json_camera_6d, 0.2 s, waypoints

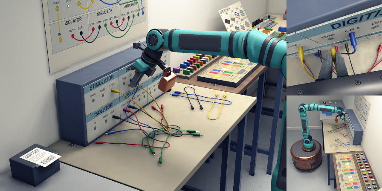R -38 -47 1642, -46 73 50, 52 -23 82, 10. Camera 760, -2 -92 -38
{"arm": {"position": [-0.038, -0.047, 1.642], "rotation": [-0.718, -0.638, 0.278, 0.524, -0.233, 0.819], "gripper": 0.010}}

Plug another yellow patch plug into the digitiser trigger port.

{"arm": {"position": [-0.048, -0.049, 1.648], "rotation": [-0.713, -0.646, 0.273, 0.523, -0.231, 0.820], "gripper": 0.000}}
